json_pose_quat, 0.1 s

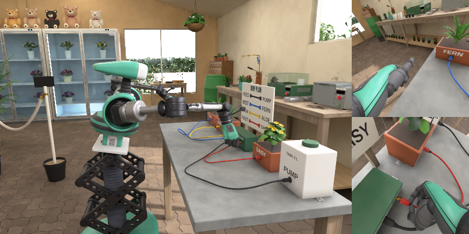R 656 -215 882, 23 43 -87, 3 -90 -43, 0, tips 12 38 107, 19 53 110, 7 46 62, -10 44 56, -22 42 50. L 433 455 971, 31 -21 -93, -56 -83 0, 0, tips 65 -96 80, 22 -56 84, 5 -57 88, -12 -53 84, -29 -50 73. Base. Camera 166 -1449 1324, 13 97 -21, 99 -14 -2
{"right": {"position": [0.656, -0.215, 0.882], "rotation": [0.222, -0.968, 0.011, -0.117], "gripper": 0.000, "thumb": [0.012, 0.038, 0.107], "index": [0.019, 0.053, 0.110], "middle": [0.007, 0.046, 0.062], "ring": [-0.010, 0.044, 0.056], "little": [-0.022, 0.042, 0.050]}, "left": {"position": [0.433, 0.455, 0.971], "rotation": [0.056, 0.938, -0.290, 0.183], "gripper": 0.000, "thumb": [0.065, -0.096, 0.080], "index": [0.022, -0.056, 0.084], "middle": [0.005, -0.057, 0.088], "ring": [-0.012, -0.053, 0.084], "little": [-0.029, -0.050, 0.073]}, "base": [0.000, 0.000, 0.000]}

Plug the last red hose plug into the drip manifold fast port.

{"right": {"position": [0.661, -0.213, 0.885], "rotation": [0.222, -0.968, 0.009, -0.119], "thumb": [0.021, 0.060, 0.091], "index": [0.025, 0.030, 0.091]}, "left": {"position": [0.437, 0.456, 0.969], "rotation": [0.057, 0.938, -0.290, 0.181], "index": [0.022, -0.057, 0.084], "little": [-0.030, -0.049, 0.072]}}
